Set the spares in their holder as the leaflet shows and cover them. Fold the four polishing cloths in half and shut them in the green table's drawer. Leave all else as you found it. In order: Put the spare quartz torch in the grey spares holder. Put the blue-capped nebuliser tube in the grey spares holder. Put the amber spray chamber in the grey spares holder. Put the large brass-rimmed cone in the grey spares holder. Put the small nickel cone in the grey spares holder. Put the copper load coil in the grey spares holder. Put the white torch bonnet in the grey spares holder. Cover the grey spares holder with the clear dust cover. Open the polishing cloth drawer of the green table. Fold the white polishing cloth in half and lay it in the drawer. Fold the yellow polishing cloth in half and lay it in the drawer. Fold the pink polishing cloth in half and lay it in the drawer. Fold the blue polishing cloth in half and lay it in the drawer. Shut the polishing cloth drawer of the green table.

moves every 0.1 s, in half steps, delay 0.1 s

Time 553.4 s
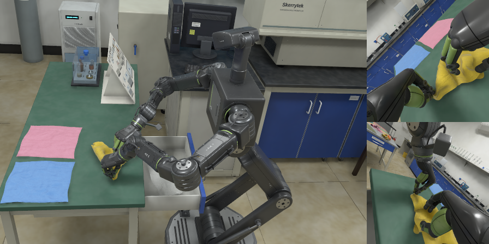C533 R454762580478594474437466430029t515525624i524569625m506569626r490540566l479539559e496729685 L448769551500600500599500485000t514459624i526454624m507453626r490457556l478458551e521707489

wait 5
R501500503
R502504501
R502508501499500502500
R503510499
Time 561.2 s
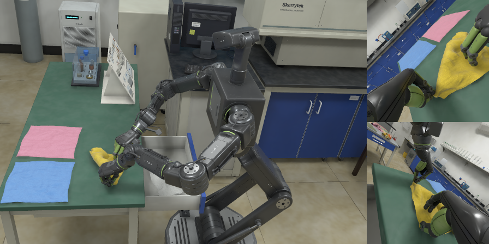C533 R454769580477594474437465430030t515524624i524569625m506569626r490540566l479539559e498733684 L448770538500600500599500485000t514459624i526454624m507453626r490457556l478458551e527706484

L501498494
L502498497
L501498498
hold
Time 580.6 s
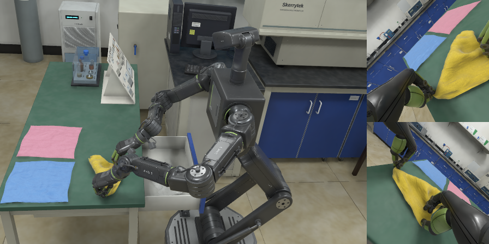C533 R455770573485599495405484472021t515530624i524566625m506566625r490540566l479539559e494737658 L445770523500600500599500485000t514458624i526454624m507453626r490457556l478458551e532705480

Rt500492501
Rt500491501
R505504503t500491501
Rt500491501
hold
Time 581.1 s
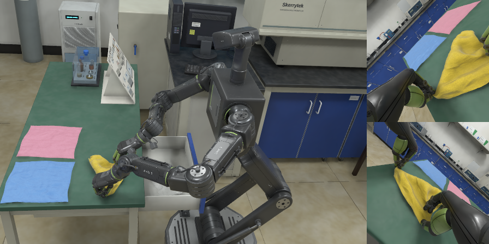C533 R457770573485599495405484472022t515529624i524566625m506566625r490540566l479539559e495737658 L445770523500600500599500485000t514458624i526454624m507453626r490457556l478458551e532705480

Rt500490501
R503504502502498497500
R502504501504492493500
R500504500504488489500t500490502
R500504500505486487500
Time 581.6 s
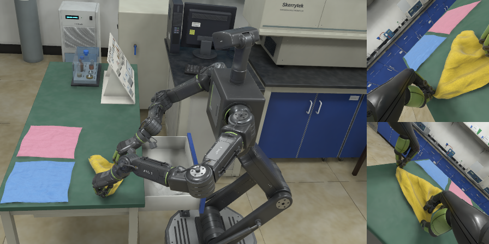C533 R457770572489599496406488468024t515528624i524566625m506566625r490540566l479539559e494736658 L445770523500600500599500485000t514458624i526454624m507453626r490457556l478458551e532705480

R500504500505486487500t500499501i500498500m500499500r500500499
R502504501505486487500t500506499i500495499m500496499r500500498l500500498
R502504501503490490500t500509498i500494499m500495499r500500497l501500497
Rt500506498i500496499m500497499r500500497
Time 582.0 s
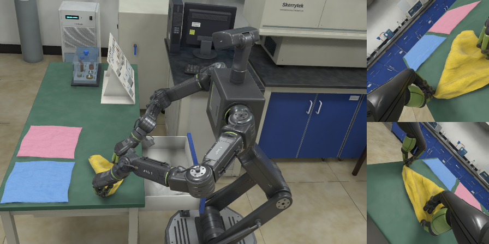C533 R457771572499600500409499459019t515530624i524563625m506564625r490540565l479539558e493734658 L445770523500600500599500485000t514458624i526454624m507453626r490457556l478458551e532705480

R501500503501498498500t500502500i500499500m500499500r500500497l501500497
R501500503t500498500r500500497
R501502503t500497501r499501498l500501499
Rm500500501r499501500
Rm500501501l500500501
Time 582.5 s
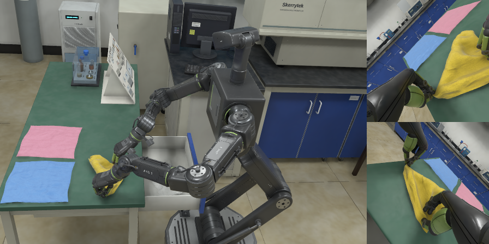C533 R457771572500600500409500458014t516533623i524561625m506562624r491540561l479539555e492733658 L445770523500600500599500485000t514458624i526454624m507453626r490457556l478458551e532705480

Rr500500502l500500502
hold
Rt500504499i500498500m500499500
R501502503t501511497i499495499m500495499r500501499
R499502502t501518494i499491497m499492497r500501497l500500498
R497502501t501517494i499491497m499492497
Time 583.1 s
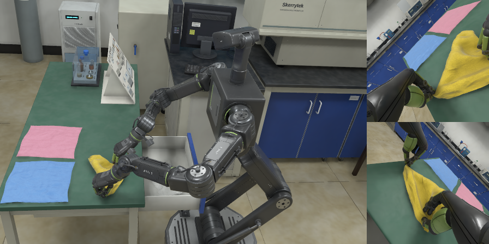C533 R457771572500600500409500458006t516537622i523559624m506559624r490541562l479540557e492733658 L445770523500600500599500485000t514458624i526454624m507453626r490457556l478458551e532705480

R495502501i499493498m500494498r500500497l501501498
R496502500r500501497l501501498
R496502500i499493498l500501498
R495502501t500509497i499492498m500495498r500501497l500500498
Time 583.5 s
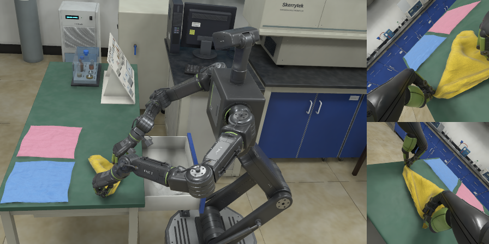C533 R456771571500600500409500457000t517544620i523556624m506555623r490542559l479541554e492733657 L445770523500600500599500485000t514458624i526454624m507453626r490457556l478458551e532705480

R495502501l500501498
R495502501t500510497m499495498r500501498
R495502501t500511496i498493498m499495498
Rt500512496m500494498
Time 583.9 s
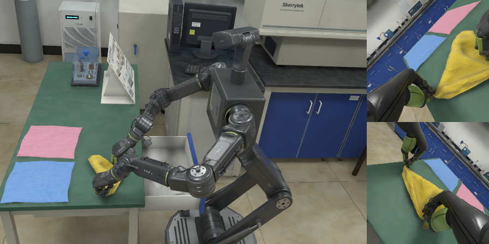C533 R455771571500600500410500457000t517543621i524555624m506554623r490543556l478542551e492733657 L445770523500600500599500485000t514458624i526454624m507453626r490457556l478458551e532705480

R496502502i498492497
Ri498491497
Rt500513495m499494497
hold
R500502504i498490496
Rt501514494m500494497
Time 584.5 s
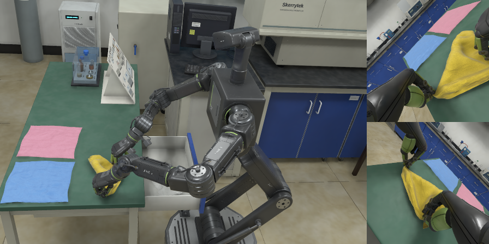C533 R454771570500600500410500457000t517543622i523555625m505553623r490543556l478542551e492733656 L445770523500600500599500485000t514458624i526454624m507453626r490457556l478458551e532705480

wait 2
R500496504t501519491i498488495m500491495 L503492502
R498488503500502500500t502520491i498487495 L503486502
R498478503 L502478504
R501468503500502500500t501520490i497486494m498490495 L504470505497500501500
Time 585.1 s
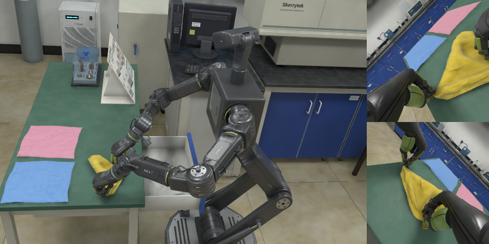C533 R454770571500600500409500458000t517544622i524555625m507553623r490543556l478542551e492732656 L445769523500600500599500485000t514458624i526454624m507453626r490457556l478458551e533704480

R500460504500504500500t501521490 L508466507497498501500
R500458504 L509462508
R500456507500504500500 L509460508500498500500
R498456511 L509460508500496500500
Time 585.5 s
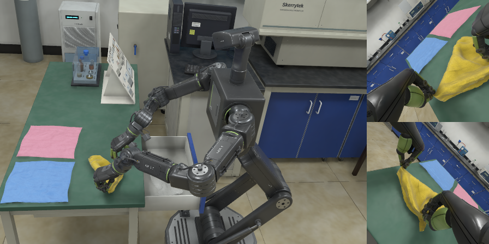C533 R454763571500600500408500460000t518545622i524555625m505549622r490543556l478542551e490730656 L446763524500600499599500485000t514458624i526454624m507453626r490457556l478458551e533702479

R497458512500504500500i496485494 L510462511e498482499
R498460515502504501500 L511462513500498500500e498480499
R497460517500504500500 L514464513500496500500
R498460520500504500500m500493496 L515464514500496500500
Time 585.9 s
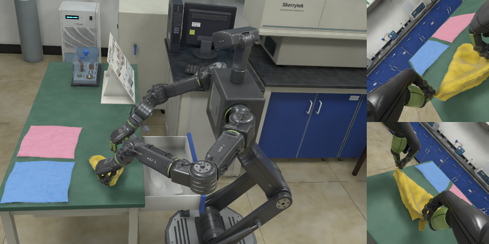C533 R453754573500600501407500462000t517545622i524555626m505549622r490543556l478542551e488726656 L448755525500600499599500488000t514458624i526454624m507453626r490457556l478458551e534698478

R497462521500504500500 L514464515500496500500
R497462521500504500500 L514466515500496500500
R497466521500504500500 L514470515500496500500
R498472520500504500500 L511474513500496500500
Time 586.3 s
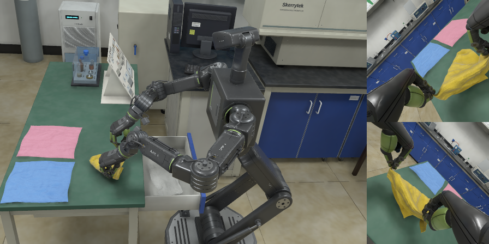C533 R452746578500600500406500465000t517545622i523555626m505549622r490543556l478542551e487723658 L450748528499600500600500491000t514459624i526454624m507453626r490457556l478458551e535696478

R500480516 L510480511
R500484512500502500500 L508486510
Re495490504 L504490505
hold
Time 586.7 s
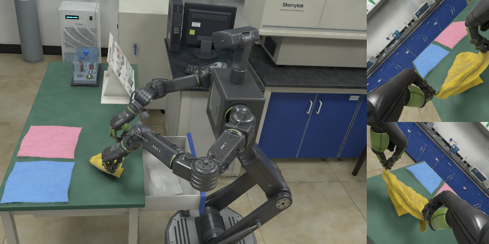C533 R452741581500600500405500467000t517545622i523555626m505549622r490543556l478542551e486721660 L452743530499600500600500493000t514459624i526454624m507453626r490457556l478458551e535695478

L502498501
hold
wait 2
R501492505499500502500 L502492504500498500500
R501484505 L504484505
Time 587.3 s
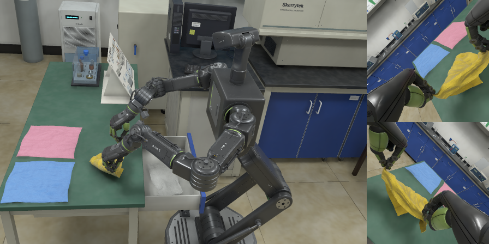C533 R452741581500600500405500468000t517545622i523555626m505549622r490543556l478542551e486720660 L452743530500600500600500493000t514459624i526454624m507453626r490457556l478458551e535695478

R500474507498502503500 L506474506499500502500
R500468507500502504500 L508468507500498504500
R501462510500502504500 L508462510500498504500
R501458510498502503500 L508458510500498504500
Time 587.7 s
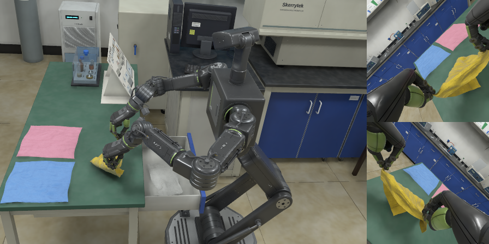C533 R451736582498600500405498469000t517545622i523555626m505549622r490543556l478542551e485718661 L453739531498600500600502494000t514459624i526454624m507453626r490457556l478458551e535693478

R500456512497502505500e497490501 L507456511500498504500e500480500
R500456512499502506500e494478503 L508458510500498504500
R501458510 L508456510501498505500
R500456512498502503500 L508456510501498505500
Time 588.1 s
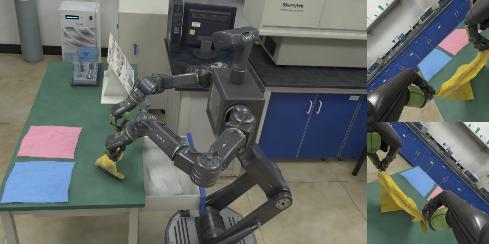C533 R451728584494600498405494470000t517546622i523555626m505549622r490543556l478542551e484714661 L454730533495600500600505496000t514459624i526454624m507453626r490457556l478458551e535690477

R501456510497502505500 L508456510500498504500
R500456512499502506500 L507458511500498504500
R500456512499502506500 L507458511499498506500
R498456511 L508458510499498506500
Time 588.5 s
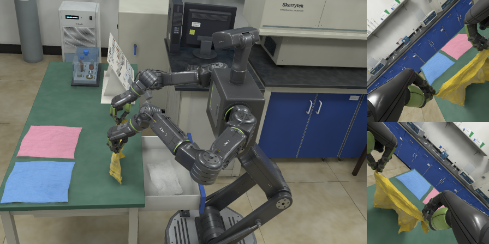C533 R451718585491600497405490471000t517546622i523556626m505549622r490543556l478542551e482709662 L455721535491600500600509497000t514459624i526454624m507453626r490457556l478458551e535687477

R499460509498500503500 L508460507500498504500
R502466508498500503500 L507466508
R502474508500502504500 L505474507501500503500
R500482507 L504482505
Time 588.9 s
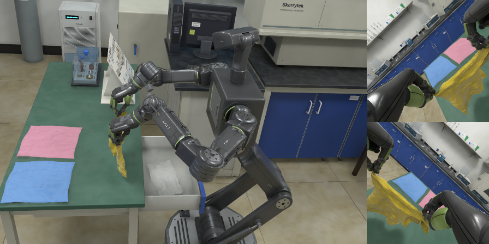C533 R451710587488599496405487472000t517546622i523556626m505549622r490543556l478542551e482705662 L457713536488599500599512499000t514459624i526454624m507453626r490457556l478458551e535685478

L503490502
hold
hold
hold
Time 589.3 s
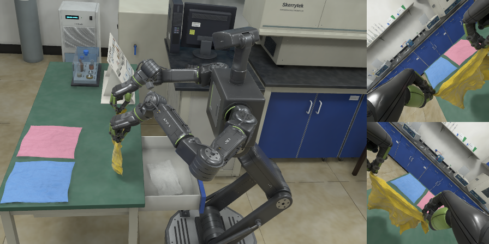C533 R451708587486599497405486473000t517546622i523556626m505549622r490543556l478542551e481704662 L457711537487599500599513499000t514459624i526454624m507453626r490457556l478458551e535684478

hold
R502498504
hold
hold
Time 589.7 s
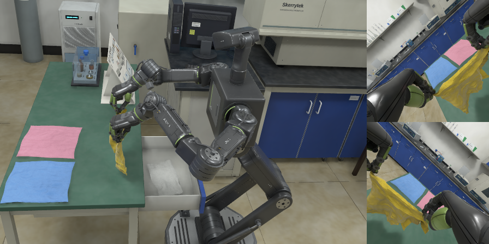C533 R451708587486599497405486473000t517546622i523556626m505549622r490543556l478542551e481704662 L457711537487599500599513499000t514459624i526454624m507453626r490457556l478458551e535684478

hold
hold
hold
hold
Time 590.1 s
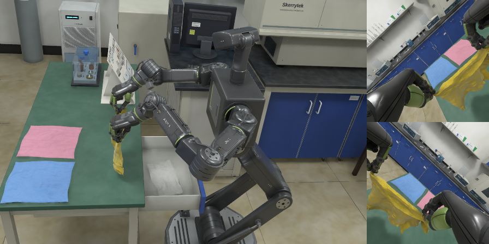C533 R451708587486599497405486473000t517546622i523556626m505549622r490543556l478542551e481704662 L457711537487599500599513499000t514459624i526454624m507453626r490457556l478458551e535684478

hold
hold
hold
hold
